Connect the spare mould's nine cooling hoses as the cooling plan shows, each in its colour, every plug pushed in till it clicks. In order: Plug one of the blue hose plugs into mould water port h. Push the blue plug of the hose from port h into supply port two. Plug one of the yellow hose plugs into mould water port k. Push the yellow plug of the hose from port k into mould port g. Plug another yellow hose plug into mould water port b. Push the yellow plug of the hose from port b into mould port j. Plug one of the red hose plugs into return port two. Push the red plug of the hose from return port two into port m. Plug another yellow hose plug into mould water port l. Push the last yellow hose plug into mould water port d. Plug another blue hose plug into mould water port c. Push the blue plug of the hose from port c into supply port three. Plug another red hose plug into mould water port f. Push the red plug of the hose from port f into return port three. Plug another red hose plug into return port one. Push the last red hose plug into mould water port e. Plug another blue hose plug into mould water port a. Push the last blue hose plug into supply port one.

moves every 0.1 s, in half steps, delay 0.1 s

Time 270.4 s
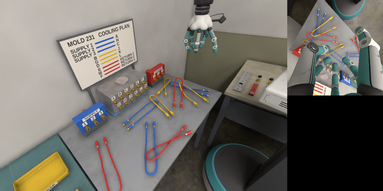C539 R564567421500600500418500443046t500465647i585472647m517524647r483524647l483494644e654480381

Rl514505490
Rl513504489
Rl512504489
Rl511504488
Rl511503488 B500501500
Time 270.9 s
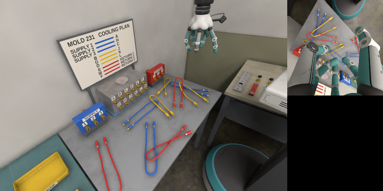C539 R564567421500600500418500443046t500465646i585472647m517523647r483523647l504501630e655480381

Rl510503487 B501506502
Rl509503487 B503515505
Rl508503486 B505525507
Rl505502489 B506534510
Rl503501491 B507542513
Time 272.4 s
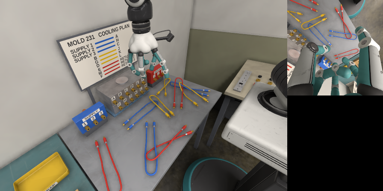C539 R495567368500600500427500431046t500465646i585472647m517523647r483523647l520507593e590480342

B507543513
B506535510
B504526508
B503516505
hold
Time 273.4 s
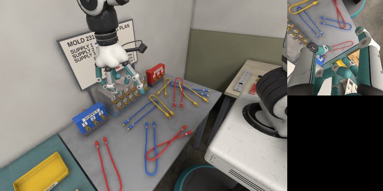C539 R473567349500600500431500428046t500465646i585472647m517523647r483523647l520507593e570480327

hold
hold
Rt500511500i499500499m496495500r504495500
Rt500512500i487504504
Ri483506505
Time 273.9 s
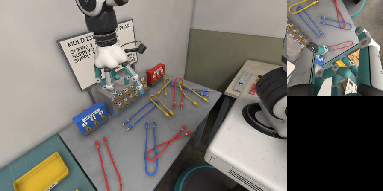C539 R473567349500600500431500428043t500467646i585472647m517523647r483523647l520507593e570480327

Ri483506504
Ri482506503
Ri482506502
Ri482506501
Ri482506500
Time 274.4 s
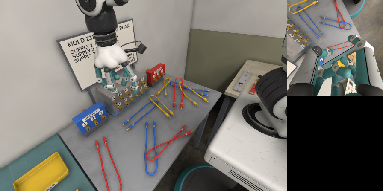C539 R473567349500600500431500428030t500477646i563479652m513518647r487518647l520507593e570480327

Ri482506498
Ri483506497
Ri483505496
Ri483505495
R504502501i484505494
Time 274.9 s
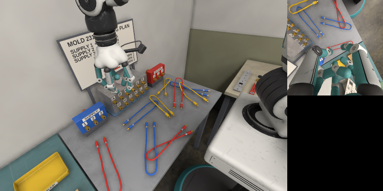C539 R473567349500600500431500428030t500477646i534489650m513518647r487518647l520507593e570480327

R506526509i484505493
R508554517500502500500i485505492
R511580526500506500500i486505491
R512598532500508500500i486505491
R515606535500508500500i487504490
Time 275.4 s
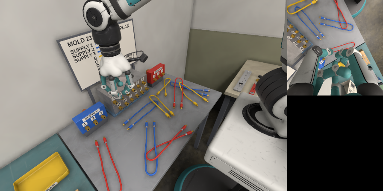C539 R474578352501600500429500429029t500477646i511496639m513518647r487518647l520507593e567481328

R515606535500508502500i488504489
R515606535500510502500i489504489
R515606533500510502500i490503491
R515608533502510501500i491503492
R515606533502510501500i492502493
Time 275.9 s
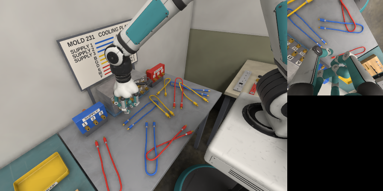C539 R477605361501600499424500435029t500477646i495502626m513518647r487518647l520507593e555486335

R515606535500508502500i494502494
R513606536500508502500
R513602534500508500500
R512592530i497501497
R512572522500502502500
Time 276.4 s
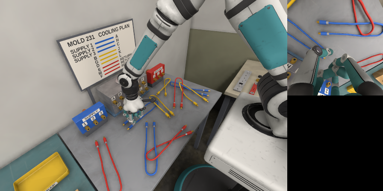C539 R480638371501600499419500442029t500477646i487504619m513518647r487518647l520507592e541498345

R510550516502502501500
R506526509
hold
hold
hold
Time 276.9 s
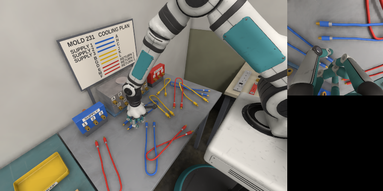C539 R481651375500600500418500443029t500477646i487504620m513518647r487518647l520507592e535505349

hold
R502526501
R504554501
R516566500
R533560498
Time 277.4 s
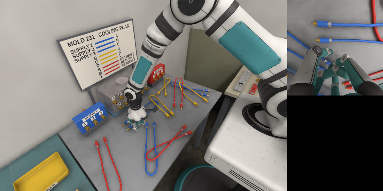C539 R482658375501600500418501443029t500477646i487504620m513518647r487518647l520507592e532509351

R555536499
R573512496
R581500494
R582498492t500501500
R582496488t500502500
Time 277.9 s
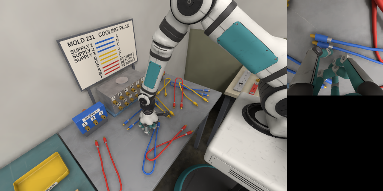C539 R499665374500600500418500443029t500478646i487504620m513518647r487518647l520507592e533509354

R577492485t500501500
R559470487t500499501
R541444492
R522428497
R508424498
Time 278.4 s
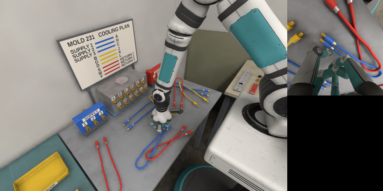C539 R514659371500600500418500443029t500478647i487504620m513518647r487518647l520507592e543500353

R502430500
R502442500
R502466501
hold
hold
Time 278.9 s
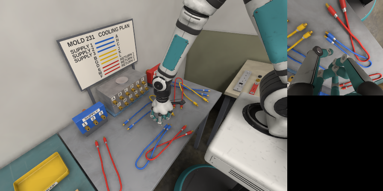C539 R515643371500600501418500443029t500478647i487504620m513518647r487518647l520507592e554490346

hold
R502498500
hold
hold
R502498500
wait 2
R502498501
hold
R493490504
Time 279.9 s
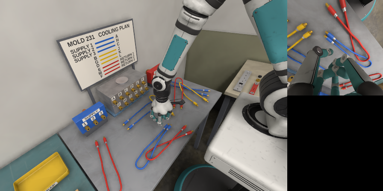C539 R514643371500600500418500443029t500478647i487504620m513518647r487518647l520507592e554490346

R476474512
R452476524498512500500
R427494537496536499500
R414512542493554498500
R415518540494566500500
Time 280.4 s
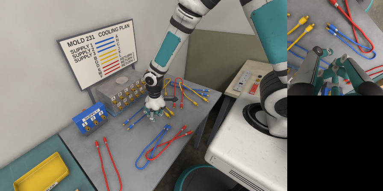C539 R504639376501600499411500454029t500478647i487504620m513518647r487518647l520507592e551492348

R423520538494572500500
R429520536492574502500
R431520536493576504500
R429520536493576504500
R425520537493570504500
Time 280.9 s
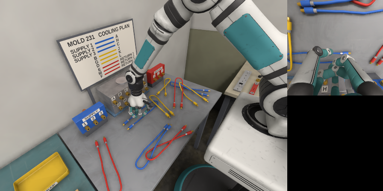C539 R483645385499600492401500512029t500478647i487504620m513518647r487518647l520507592e539505356

R423520538495564505500
R430520534497548505500
R445516526499526504500
R465508517499510502500
R485502508500504502500
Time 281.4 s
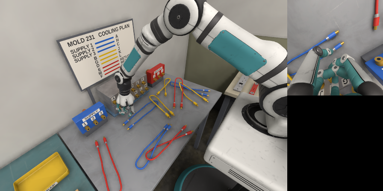C539 R461651396491599490424500565029t500478647i487504620m513518647r487518647l520507592e530519362

hold
hold
R506516492500498500500
R511538487500496500500
R511548485
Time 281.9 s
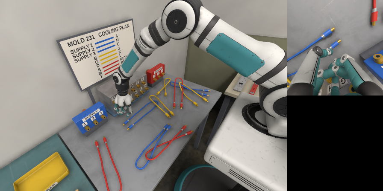C539 R459653396491599490425499566029t500478647i487504620m513518647r487518647l520507592e529521363

R509548485
R504540491
R500528494
R500512498
hold
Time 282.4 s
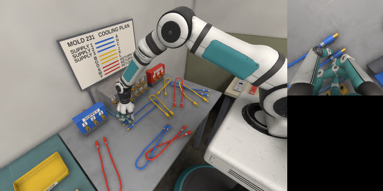C539 R460665393491599490424499565029t500478647i487504620m513518647r487518647l520507592e525528363

hold
R504498499
Rt500510500m496494500r504494500
hold
R502498501500498500500m496494500r504494500
Rt500504499m495494499r504494499
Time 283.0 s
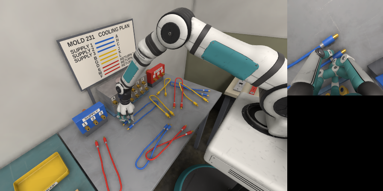C539 R460666393491599490424499565019t500485647i487504620m511515647r489515647l520507592e525528363

Rt500505498m495493499r505494499
Rt500508496r505494499
Rt500513492m494491497r506493498
Rm492488493r507491495
Rt500514492m491487492r508490493
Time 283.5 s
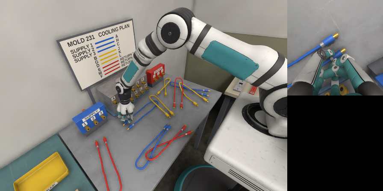C539 R460666393491599490423499564014t500485648i487504620m509513649r491512649l520507592e525528363

Rt500514492m493489493r506492494
hold
hold
Rt500524487m491488492r509487491
Rt500525486m490487491
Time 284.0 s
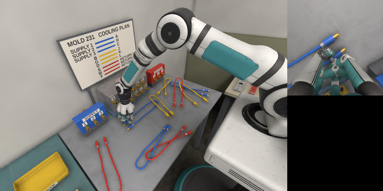C539 R461666393491599490423499564013t500486648i487504620m509512649r492512648l520507592e525528363

hold
Rm491485490r509485490
Rt500522486m491484490r509484490
hold
hold
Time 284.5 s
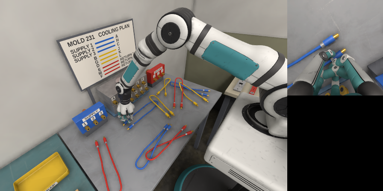C539 R461666393491599490423499564013t500488648i487504620m509514649r492513648l520507592e525528363

hold
hold
R502488500
R504476499
R508458490500504500500
R512446474500512500500
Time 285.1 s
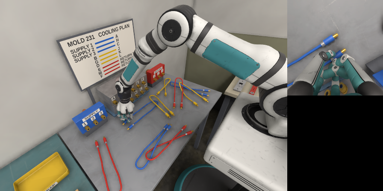C539 R461663393491599490423499564013t500488648i487504620m509514649r492513649l520507592e526526363

R512450456500528498500
R515466443497546497500
R519480442497554497500
R523488451497556497500
R528492472495558497500
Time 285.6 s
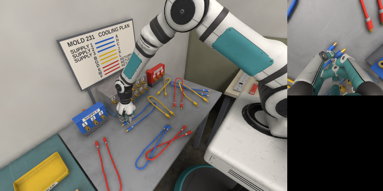C539 R464653380490599493452502587013t500489648i487504620m509514650r493514649l520507592e530514355

R531496499493558498500
R526498522493558498500
R520500538495558497500
R515498546496558499500
R514498548496558499500
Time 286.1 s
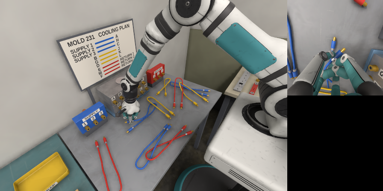C539 R470653383488599494505507600013t500489648i487504620m510514650r494515649l520507592e533511355

R514498548496558499500
R514498550496558501500
R514496554497558503500
R513498559496556501500
R511502569498548500500
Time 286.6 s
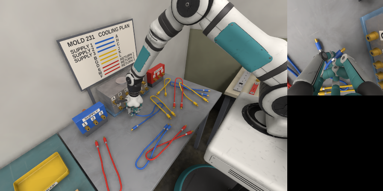C539 R473653398485599497557511582013t500489648i487504620m510514650r494515649l520507592e536512362

R505506577498538500500
R490512566498520500500
R477516547500506502500
R483510523
hold
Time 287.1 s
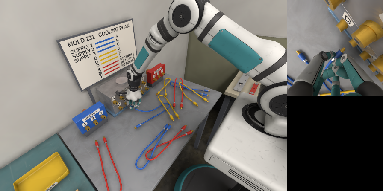C539 R470656414484599499574513567013t500489648i487504620m510514650r494515649l520507592e535519370

hold
hold
hold
hold
hold
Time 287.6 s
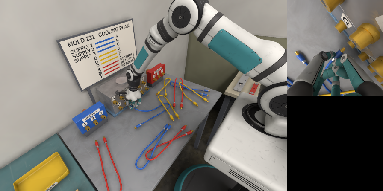C539 R470656414484599499573513567013t500489648i487504620m511514650r494515649l520507592e535520370

R502498500
R502498500500502500500
R500498502502512501500
R497498503503522503500
R498498500503516503500
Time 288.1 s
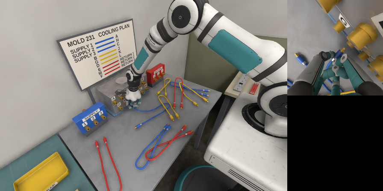C539 R470656414483599501577513562013t500489648i487504620m511514650r495515649l520507592e535520370

hold
R502498500500502500500
hold
hold
hold
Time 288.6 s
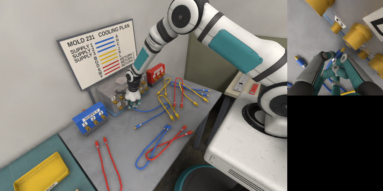C539 R469656415482598503580513558013t500489648i487504620m511513650r495515649l520507592e535520369

R499498504497504497500
R494496510492508494500
R490496511495508495500
R490496511
R494498508
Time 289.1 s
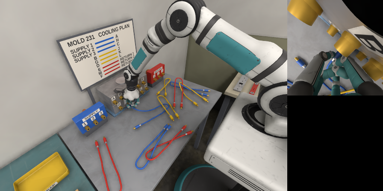C539 R467656416486599500583512554013t500489648i487504620m511513650r495515649l520507592e534522370

R496498507
R498496507500500502500
hold
hold
R496498507509500510500
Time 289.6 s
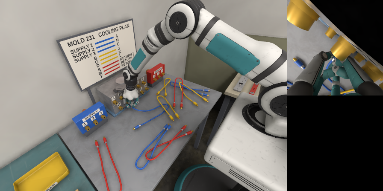C539 R467656417485599500583512555013t500489648i487504620m511514650r495515649l520507592e533524371

R494498510515500517500
R491494515512500514500
R490492517
R484490520
R483490523
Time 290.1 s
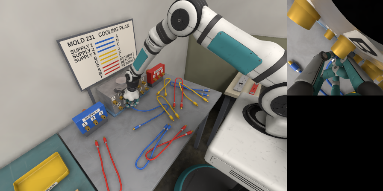C539 R466656418478597506582515556014t500490648i487504620m509514650r493516649l520507592e534522370

hold
R488492519
hold
hold
R500496506
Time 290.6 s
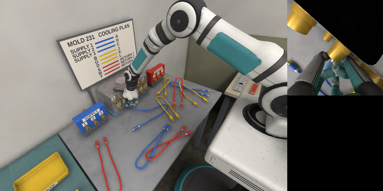C539 R464656419479598506582515556014t500490648i487504620m508514649r492516649l520507592e534523371

R506498499
R509500496502502501500
R511500493
hold
hold
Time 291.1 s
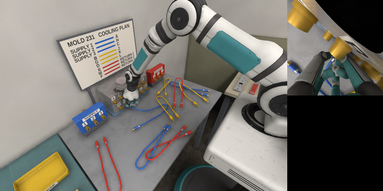C539 R465656419477597507582515555013t500489648i487504620m509513649r494515649l520507592e534521370

Rt500506495m502502500r498502500
Rt500489500m503504500r497504500
Rt500488501m504505500r495505500
Rt500486501r494503500
Rt500488500m500501499r497501500
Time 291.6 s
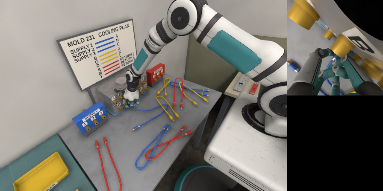C539 R466656418478597507582515555026t500480648i487504620m513517649r491519649l520507592e534521370

Rt500498498r498499499
Rt500504497m499499498
Rt500507498m500500498r499499498
Rt500504499r499499499
Rt500501500
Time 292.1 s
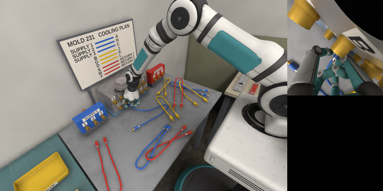C539 R466656418478597507582515555027t500479645i487504620m512517647r488518647l520507592e534521370

Rt500499501m501501500
hold
R505494497t500499501
R514472490
R524452482500494500500
R526464463501468498500
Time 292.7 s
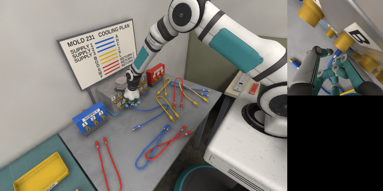C539 R467652417478597507582515556028t500478647i487504620m513518647r487518647l520507592e535518369

R522490447502438493500
R516504447502422491500
R514504455504418491500
R513502460504418493500
R513500460504418493500
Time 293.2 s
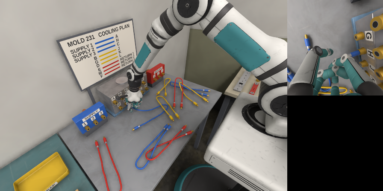C539 R472651404483598498534508594028t500478647i487504620m513518647r487518647l520507592e537512365

R511500460507418494500
R510502458509418496500
R513502453508418498500
R515502451508424498500
R517502451506446499500
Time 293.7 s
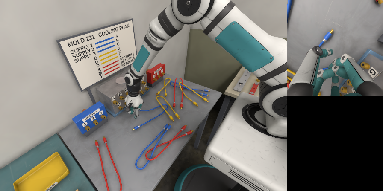C539 R475651392490599495458501591028t500478647i487504620m513518647r487518647l520507592e536511360

R515502451502470500500
R509500471
R504498491500498500500
hold
hold
R507518494499504502500
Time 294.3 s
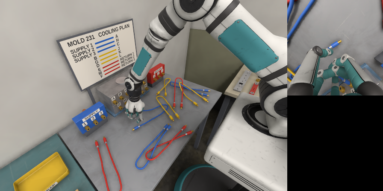C539 R477652384492600495441499581028t500478647i487504620m513518647r487518647l520507592e535508356

R511538487499510504500
R511548485497510505500
R507548486497508505500
R504540491
R501528496500502500500
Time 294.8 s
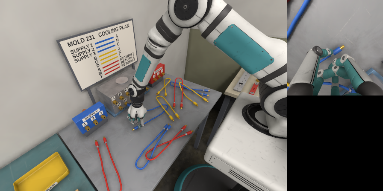C539 R478662381489599494446499584028t500478647i487504620m513518647r487518647l520507592e532513358

R500514500
hold
Rr499501500
Rr498502500
Rt500510500m496494500
Rr504494500
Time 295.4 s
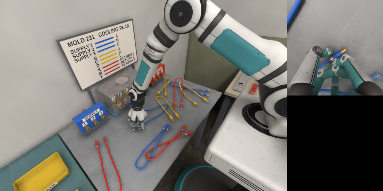C539 R478666381489599494447499585028t500478647i487504620m513518647r488517646l520507592e530516358

Rm496494500
Rt500508499m495493499
Rt500510497m496494499
Rt500512495m496493498r502497499
Rt500514492m495490497
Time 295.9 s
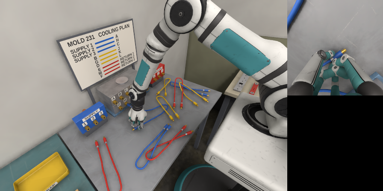C539 R478666380489599494447499585016t500487649i487504620m510515649r490514647l520507592e530516358

Rt500510494m494487494
Rt500506496
Rt500502497r502495498
hold
hold
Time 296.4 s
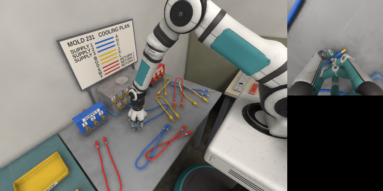C539 R478666381489599494447499585015t500487648i487504620m509514650r491514647l520507592e530516358

Rt500508495
Rt500522487m495494497r506492497
Rt500525486m490487491r509487491
Rt500523486m490486491
Rt500520487m490483489
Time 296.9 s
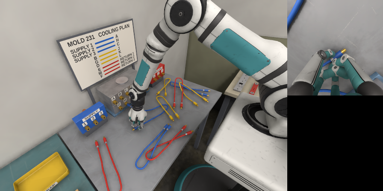C539 R478666380489599494447499585014t500488647i487504620m509514650r492513648l520507592e530516358

Rr508485490
hold
Rm491483490
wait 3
R504490501
R502476501
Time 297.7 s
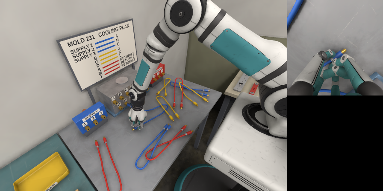C539 R478666380489599494447499585013t500488647i487504620m509514650r492513647l520507592e530516358

R494458500500502500500
R482448494500506500500
R466454486500524500500
R450466480500542500500
R447478478500550500500
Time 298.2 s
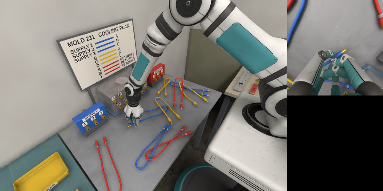C539 R472655379488599496459499591014t500488647i487504620m509515650r492513647l520507592e533510355

R450486480500554500500
R454492482500556498500
R454494482500556500500
R454496482500554500500
R456498482500554500500
